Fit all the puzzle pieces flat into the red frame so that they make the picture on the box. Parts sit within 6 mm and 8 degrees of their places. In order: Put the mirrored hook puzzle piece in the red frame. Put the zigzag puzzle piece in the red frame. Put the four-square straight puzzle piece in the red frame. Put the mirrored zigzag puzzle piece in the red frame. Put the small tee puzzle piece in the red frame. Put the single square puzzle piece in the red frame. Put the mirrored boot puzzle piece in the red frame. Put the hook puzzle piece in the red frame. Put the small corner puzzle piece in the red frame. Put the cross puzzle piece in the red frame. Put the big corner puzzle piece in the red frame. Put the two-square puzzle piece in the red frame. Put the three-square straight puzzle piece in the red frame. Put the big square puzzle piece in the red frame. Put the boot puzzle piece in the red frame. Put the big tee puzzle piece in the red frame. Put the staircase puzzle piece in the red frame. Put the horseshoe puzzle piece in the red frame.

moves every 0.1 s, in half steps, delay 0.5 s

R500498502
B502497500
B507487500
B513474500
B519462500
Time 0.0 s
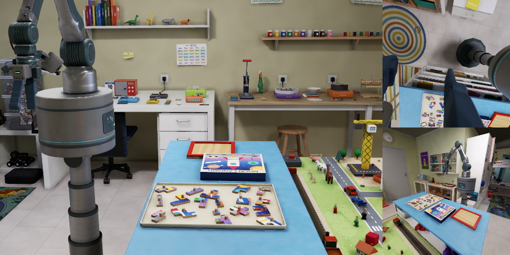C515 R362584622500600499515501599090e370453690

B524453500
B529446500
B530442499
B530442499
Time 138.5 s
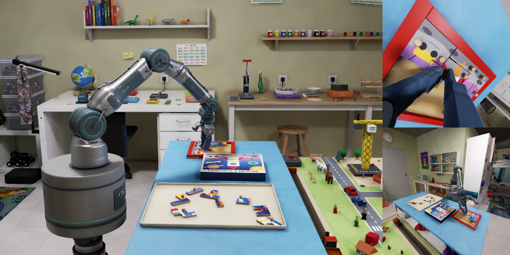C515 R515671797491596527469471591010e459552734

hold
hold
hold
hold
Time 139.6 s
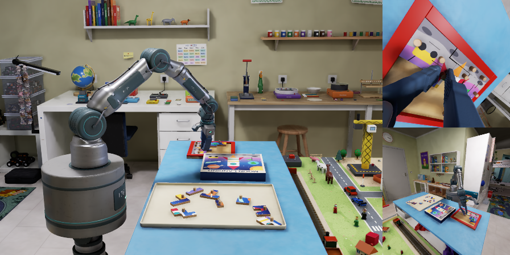C515 R515672797491596528469471591015e459552734

R491452447500504500500
R486460419500506500500
R486472395500508500500
R480486381498508502500
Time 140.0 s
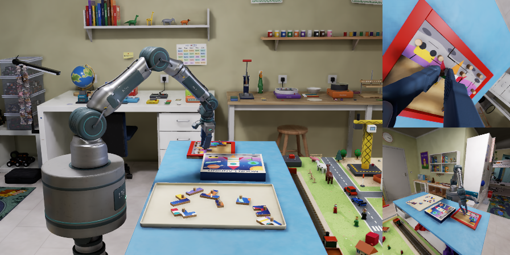C515 R514667796491596528470471591015e458549733

R480494373498510502500
R478496371498510500500
R480496371498510500500
R478496371498508500500
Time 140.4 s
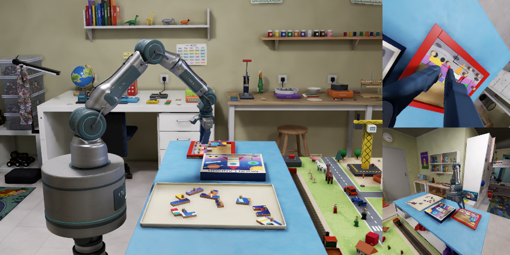C515 R513659782492596528473471592015e454540724

R480498371498508502500
R480498371498508502500
R480498371498510502500
R480498371498510500500
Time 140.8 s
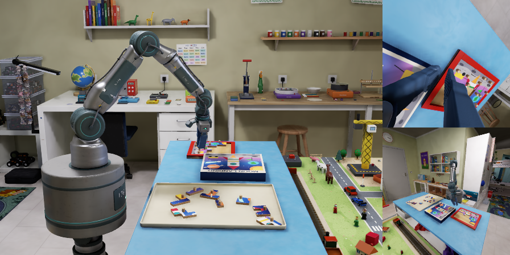C515 R509659757494596528480471594015e450531711

R478498371498510500500
R480498371498508500500
R480498371498508502500
R482498372498508502500
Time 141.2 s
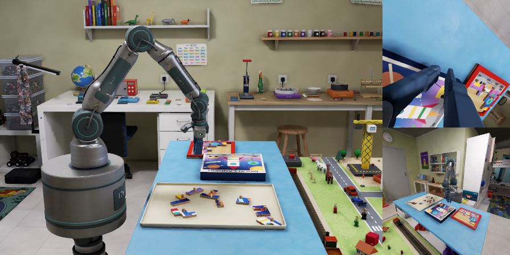C515 R506659734495596528485471594015e448528701

R480498371498510502500
R480498371496510499500
R480498371496510499500
R482498372498508502500
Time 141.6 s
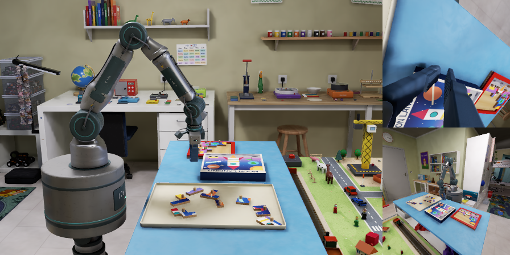C515 R502659705498596529492471595015e443524686

R482500372498508502500
R484502372498510502500
R484510382498510500500
R485520397498510500500
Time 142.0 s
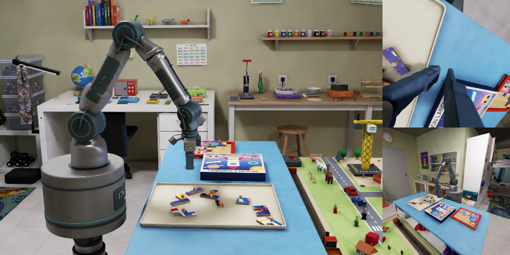C515 R499659679500596528498472596015e441523674

R488532420496508501500
R492538443496506501500
R496534469496504499500
R499524487498504500500
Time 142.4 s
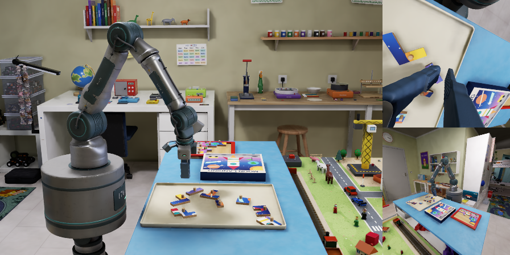C515 R496659654502596528505471596015e440525662

R498512500
hold
hold
hold
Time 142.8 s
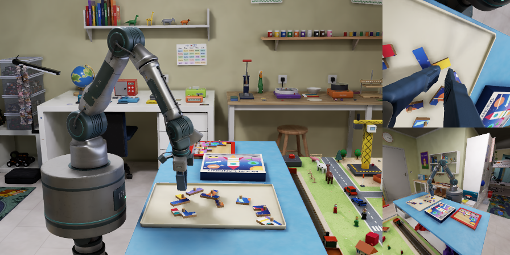C515 R494666641503596527509473596015e443529654

hold
hold
R501498504
hold
R499498504
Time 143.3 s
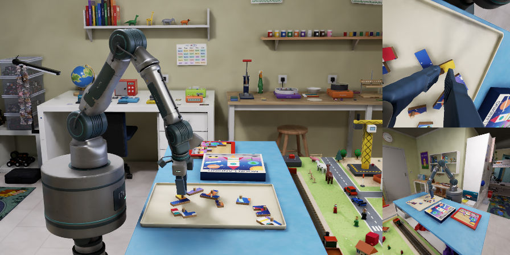C515 R494668641503596527510473596015e444530654

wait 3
R498504502
R498510502
R497516503
R498518502
R498516502
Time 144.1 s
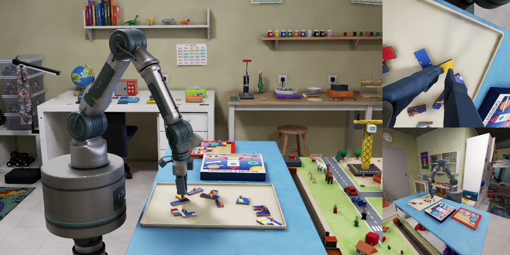C515 R494668641503596527510473596015e444530654

R500512500
R500506502
R500504502
hold
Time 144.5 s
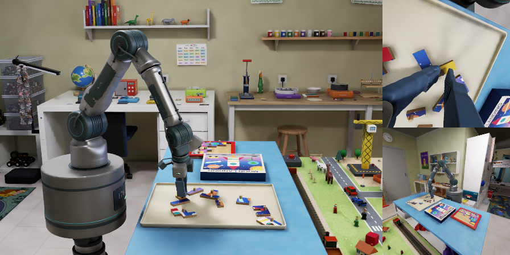C515 R494672641503596527510473596015e446532653

hold
hold
R498498502500500500494
hold
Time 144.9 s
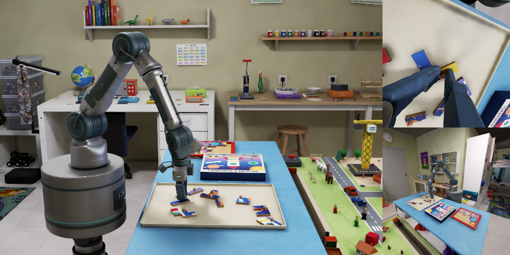C515 R494674641503596527510473596015e447533652

hold
hold
hold
hold
R498494502
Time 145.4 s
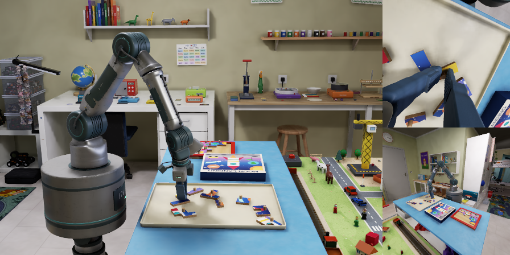C515 R494674641503596527510473596010e447533652

R498488502
R500474502
R499464504
R504452511500502500500
R507450524500504500500
R516450550500506500500
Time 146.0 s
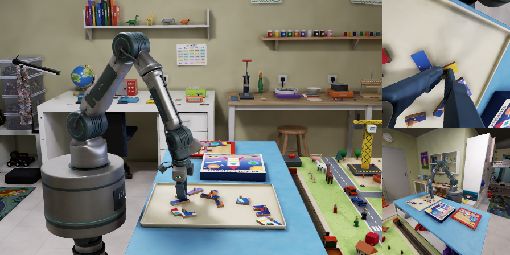C515 R494673641503596527510473596010e447532652

R522458578500508500500
R531470605500510500500
R536484620500512500500
R538494627502514500500
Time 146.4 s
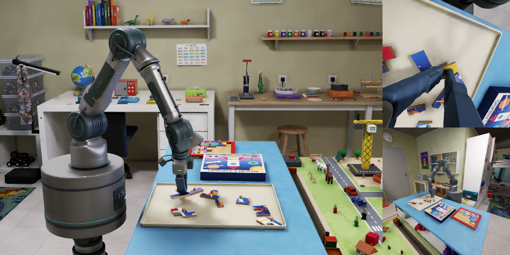C515 R495665643503596527511473596010e442528656

R538498629502514498500
R538498629502512498500
R538498631500512498500
R540498629502512498500
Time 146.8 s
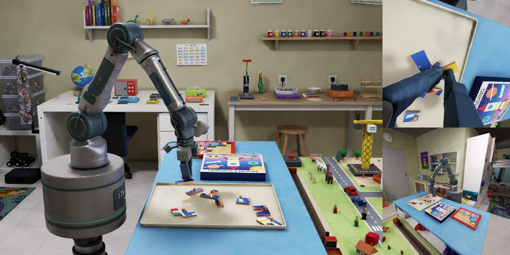C515 R501659662505596526518473595010e441524667

R540500629502512498500
R540498627502512498500
R540498629502512498500
R542498630502514498500
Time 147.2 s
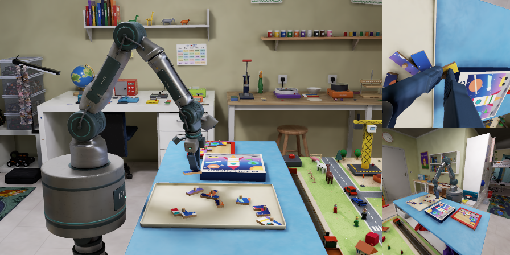C515 R508659688507596526526473593010e443524679

R542500628502514498500
R542498628502512498500
R540498627502512498500
R540498627502512498500
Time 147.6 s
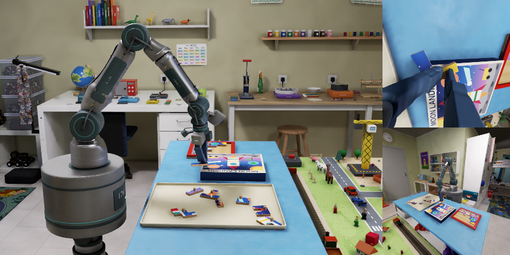C515 R516659714509596525534473590010e447526691

R540498627503512497500
R542498628503512497500
R542498628502512498500
R542498628502512498500
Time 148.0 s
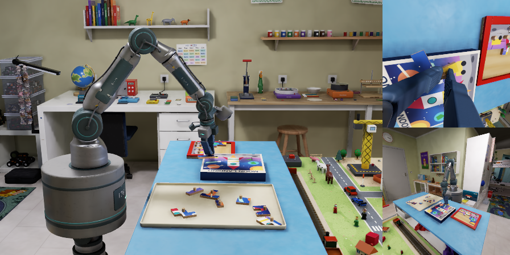C515 R524659740511596525542473587009e452531704

R540498627502514498500
R540498627502514498500
R540498627502512498500
R542500628502512498500
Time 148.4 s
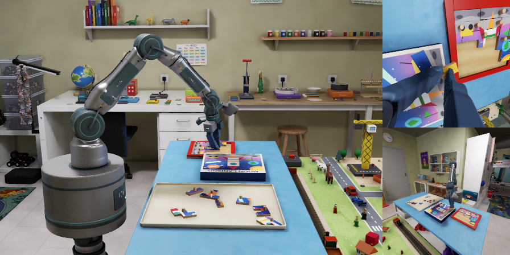C515 R532659766514596524549472583009e456539717

R541502623502512498500
R536510608502512498500
R528516588503510497500
R520522561503508497500
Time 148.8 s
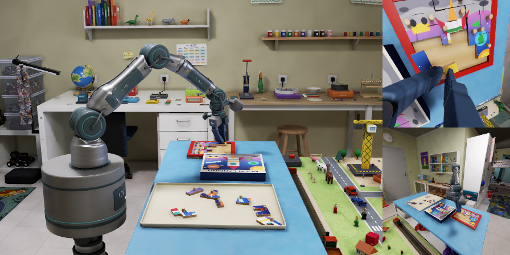C515 R540659792515596523557472578009e461551731

R512526537
R507528516502502498500
R501526504
R498516500
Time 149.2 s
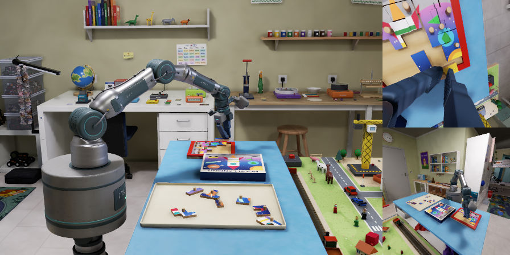C515 R547661815517596522563472573009e465570744

hold
hold
hold
hold
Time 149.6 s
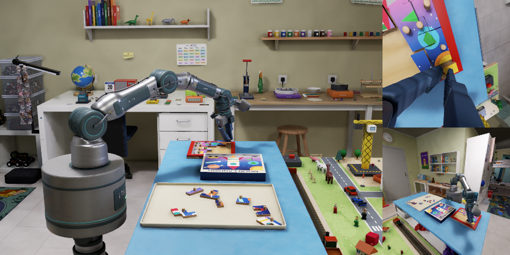C515 R549667820518596522564471571009e467578747

hold
R497494495
R495494493
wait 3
R498502500498500498500
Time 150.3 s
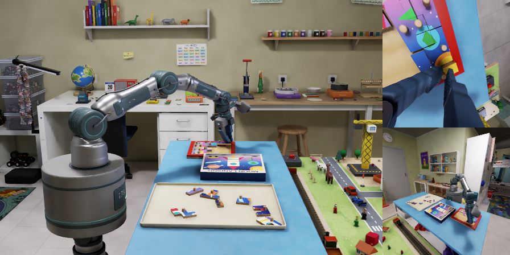C515 R549668820518596523564471571009e467578747

R498506500
R496510499500500498500
R498508498
R498508500
R498506502
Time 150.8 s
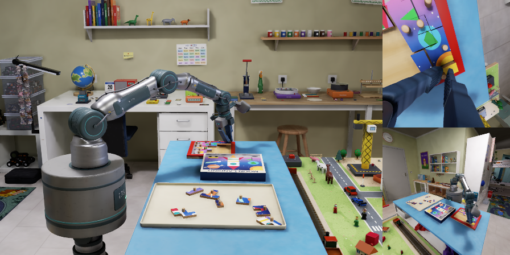C515 R549668820519596523564471571009e467578747

R496506501
R497502497
hold
R498500498
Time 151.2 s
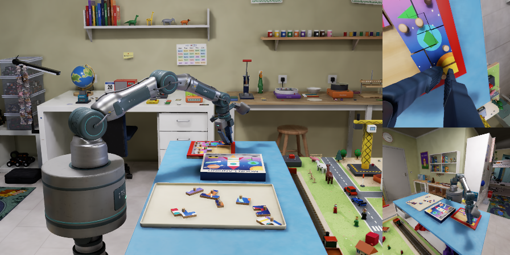C515 R549670820520595522564470571009e467578747

hold
hold
R498500498500500500506
hold
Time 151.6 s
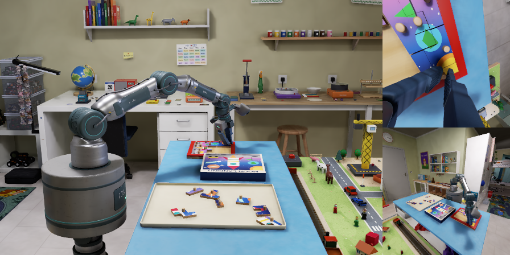C515 R549671820520595523564470571009e467579747

hold
hold
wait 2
R498496498
R498490500
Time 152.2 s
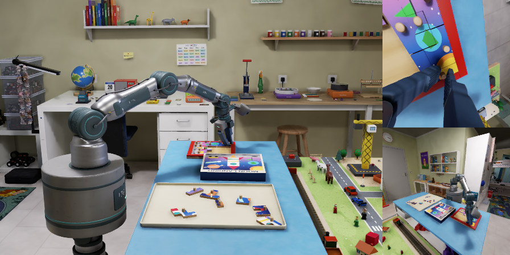C515 R549671820520595523564470571016e467579747

R498480500
R497468497
R495458485500504500500
R494450470500508500500
R492450441500514500500
R490458414500518500500
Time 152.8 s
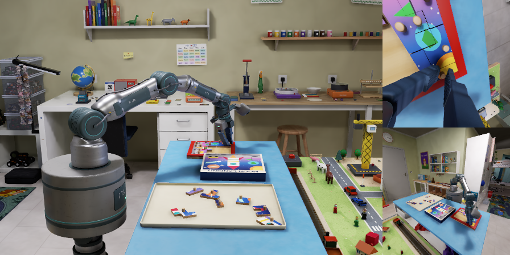C515 R549671820520595522564470571016e467579747

R488474385500522500500
R485486370500522500500
R485494360498524502500
R485494360498526502500
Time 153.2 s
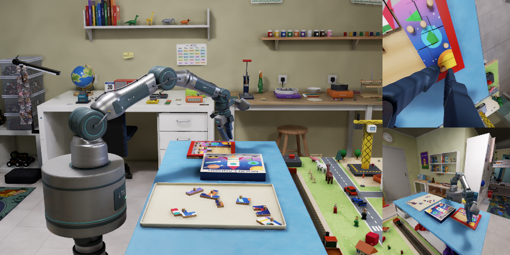C515 R549662815521595522567470568016e465569744

R484496362498526502500
R482496361498524502500
R482498361498524502500
R484496362500526502500
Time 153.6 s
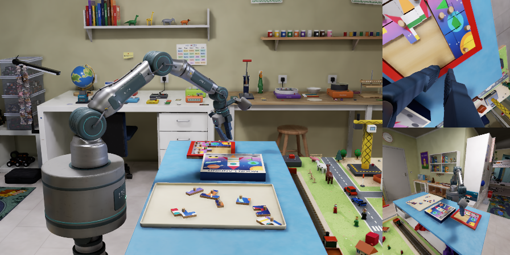C515 R547659790524595518577470556016e461552731

R484496362500526502500
R485496360498526502500
R485498360498524502500
R484498362498524502500
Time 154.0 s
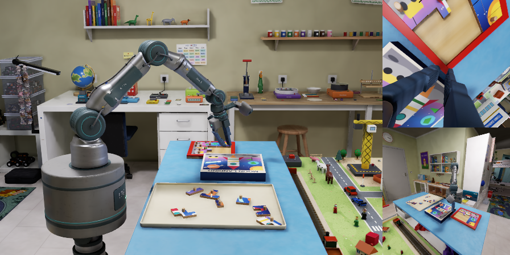C515 R544659762526596514586470542016e458541719

R484498362498524500500
R484496362498526500500
R485496360498526502500
R485496360498526502500
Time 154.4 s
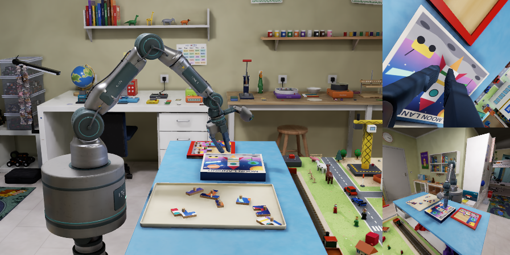C515 R541659734527596509592471526016e455534706

R484498362498526502500
R486496362498526500500
R484498362498526502500
R485498360498524502500
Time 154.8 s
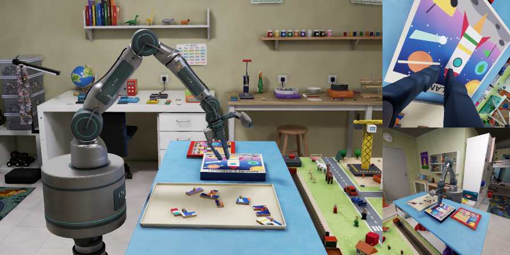C515 R539659706528596504595471510016e453530694

R485498360498524502500
R487498360498526500500
R486498362498526500500
R486500364498526500500
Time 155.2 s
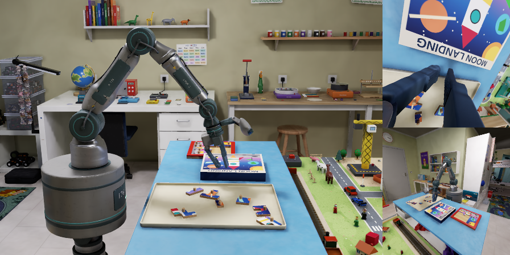C515 R536659679528596499596472493016e451529683

R486506372498524502500
R488516385496524501500
R490528412496524501500
R493536437498522500500
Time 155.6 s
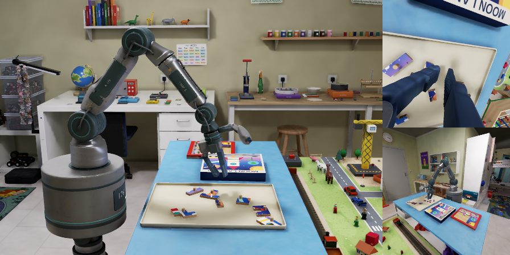C515 R533659651527596494593472476016e451529671

R497532467498516500500
R499524485498510500500
R498512498498506500500
hold
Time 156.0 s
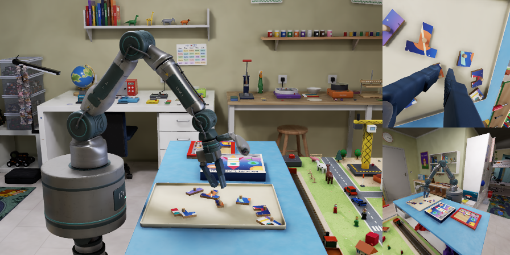C515 R531662628525596489588472461016e452533661

hold
R500496502
hold
hold
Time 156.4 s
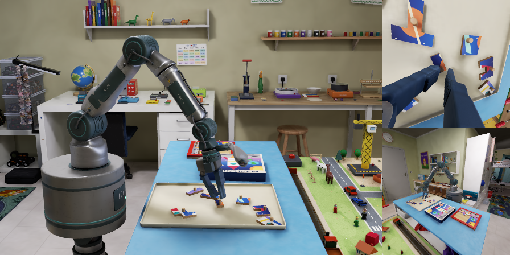C515 R530668623524596487584472454016e455536658

hold
R499498504
hold
R499498504
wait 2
R500504502
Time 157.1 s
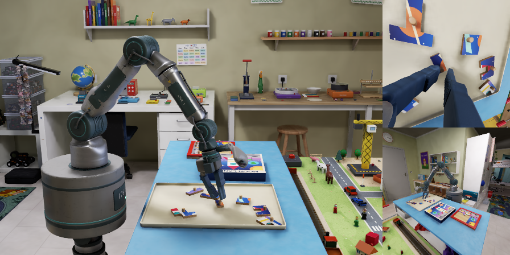C515 R530668623524596486584472454016e455536658

R501512504502500498500
R501518504
R497518503
R495514503
R497510503
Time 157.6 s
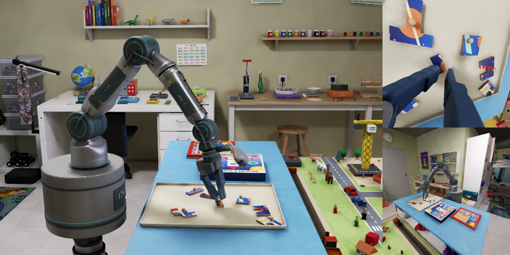C515 R531668623524596486584472454016e456537658

R498506502
R498504502
hold
hold
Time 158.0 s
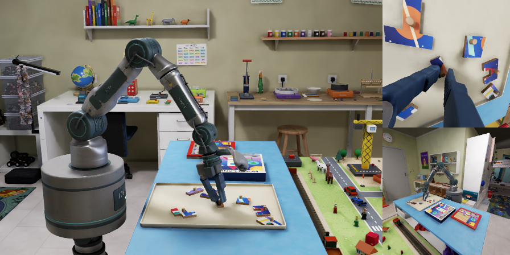C515 R531672624525596487584472453016e457539657

R500498502
hold
hold
hold
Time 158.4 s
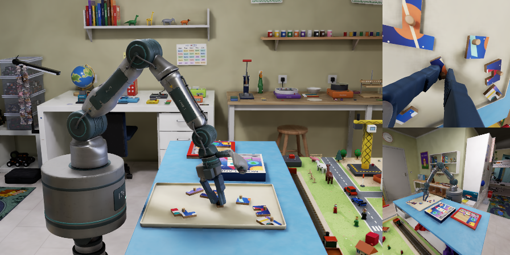C515 R531674624525596487584472453016e458539657

R498498502500500500493
hold
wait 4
R498494502
R498488502
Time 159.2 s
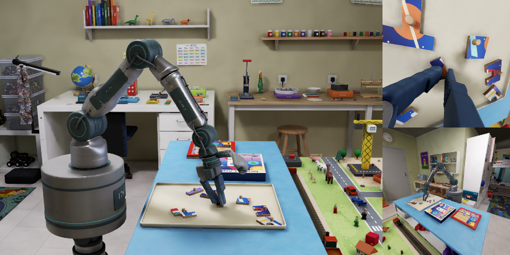C515 R531673624525596487584472453010e458539657

R500474500
R500462502500498500500
R501452513500490500500
R502450527500480500500
R507452555500466500500
R507456581500452500500
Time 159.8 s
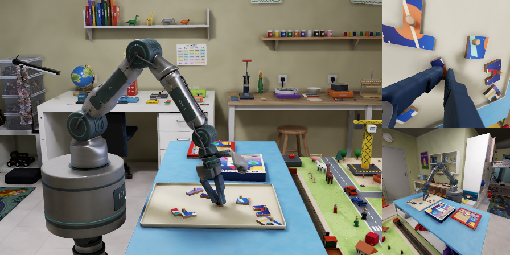C515 R530672624525596487584472453010e457538657

R511470611500442500500
R511484629502436500500
R514496638502434500500
R514498638502432500500
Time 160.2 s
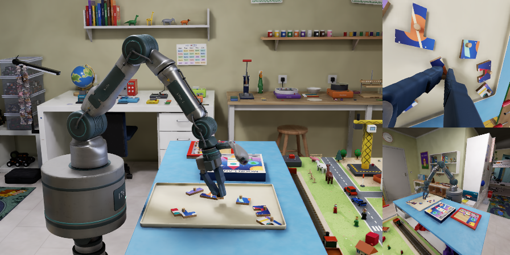C515 R531664627526596490588472461010e452533661

R512498637502432500500
R512498637504432501500
R512498637504432499500
R512498637504432499500
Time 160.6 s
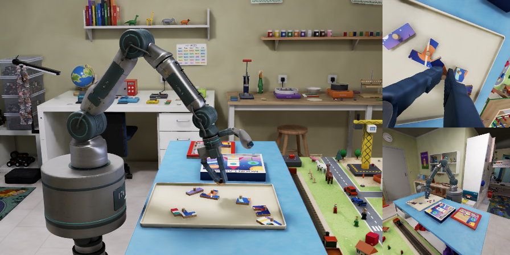C515 R533659646527596499596473494010e451530667

R510498637504432499500
R510498637504432501500
R510498635502434500500
R510498635502434500500
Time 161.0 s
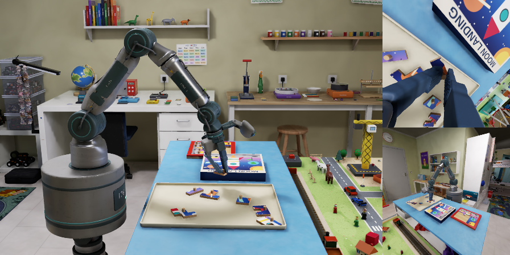C515 R536659673524596511588473538010e453530676

R510500635504432499500
R509500633504432499500
R509498633504432501500
R509498633504432501500
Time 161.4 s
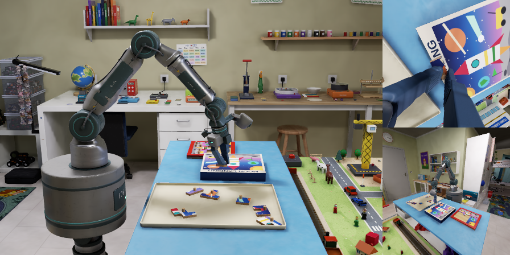C515 R538659704515596523557473578010e458534689

R509500631504434501500
R509500629504434499500
R509498629504434499500
R508502624504434499500
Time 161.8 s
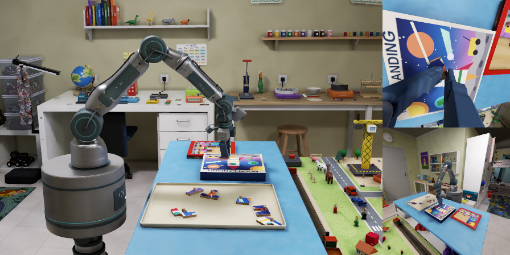C515 R540659731503596528515472595010e464541701

R507508610504440501500
R506516589504446501500
R504524560504458501500
R500528537502470498500
